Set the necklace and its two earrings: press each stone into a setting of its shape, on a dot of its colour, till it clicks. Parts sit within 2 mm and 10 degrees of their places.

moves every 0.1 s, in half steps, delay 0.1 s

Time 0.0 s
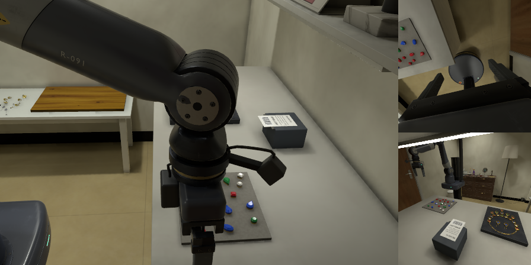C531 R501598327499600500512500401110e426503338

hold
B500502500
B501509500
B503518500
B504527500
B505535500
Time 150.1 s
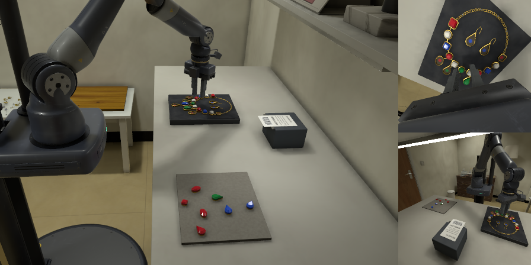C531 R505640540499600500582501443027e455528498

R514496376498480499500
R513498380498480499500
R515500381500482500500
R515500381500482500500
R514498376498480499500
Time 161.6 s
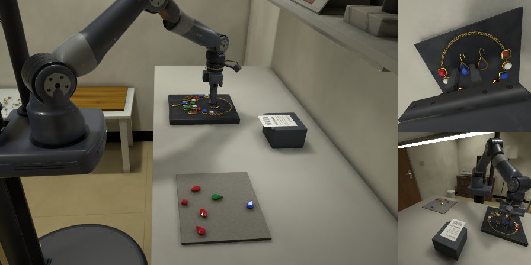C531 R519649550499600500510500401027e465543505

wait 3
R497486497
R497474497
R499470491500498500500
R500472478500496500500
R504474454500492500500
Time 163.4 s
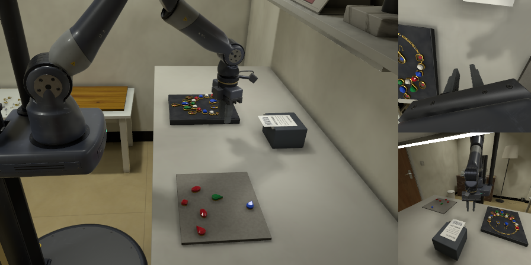C531 R527640491500600500551500414027e465525475

R515498379498476499500
R513498380497474501500
R513498380497474501500
R514500376498474499500
R514498376498474499500
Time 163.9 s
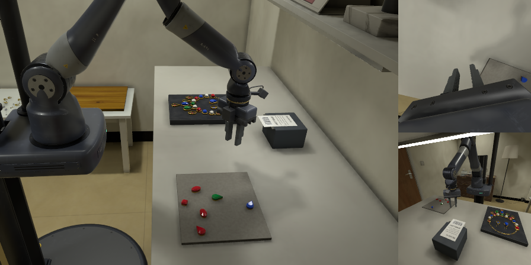C531 R531640458499600500570501428027e467525458

R515498381498476499500
R514500378498474499500
R514506376500474500500
R515514381500476500500
R511526394498478499500
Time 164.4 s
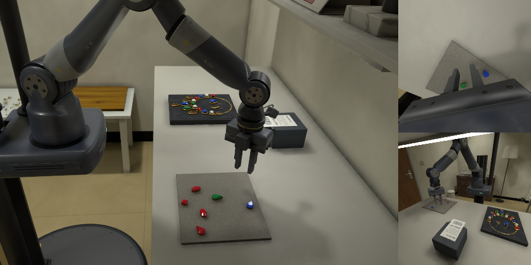C531 R535641424499600500585501447027e470529442

R508534417498482499500
R507532442498488499500
R504524465498492499500
R500512485
hold
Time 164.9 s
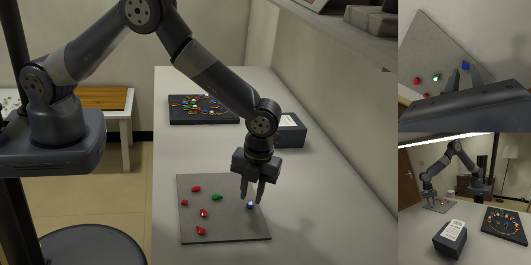C531 R538649407499600500591500459027e474538430

hold
R499498502
hold
R499506502
R499518502502500501500
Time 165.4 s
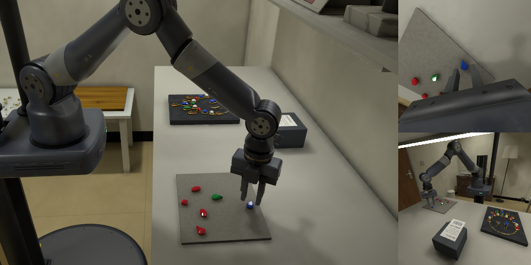C531 R538649407500600499591500459027e474538430

R499522502
R499516502
R499506502
hold
hold
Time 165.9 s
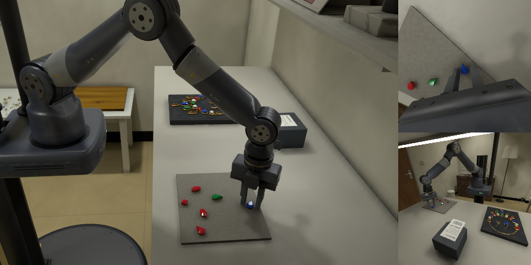C531 R538653407499600500591501459027e476541430

R497498501501500498473
hold
hold
hold
hold
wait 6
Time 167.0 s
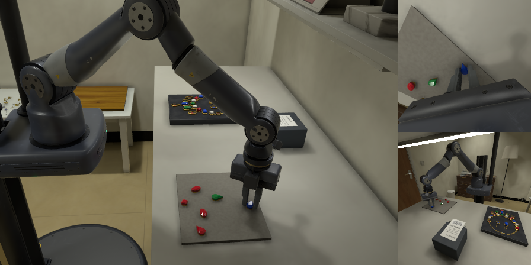C531 R538653407500600500591500459017e476541430

R497500501
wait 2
R497482501
R498464504
R498454510500502500500
R496454520502504501500
R493460543500510500500
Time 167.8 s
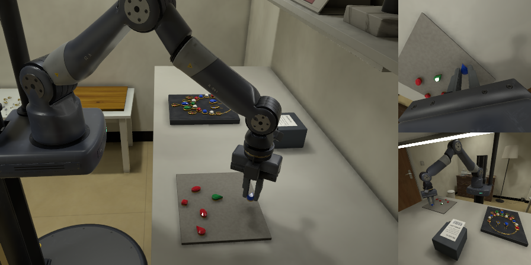C531 R538646409500600500591500458017e474537431

R488470571500516500500
R486480598500520500500
R483486614502526501500
R482492622502528501500
R481496624502528501500
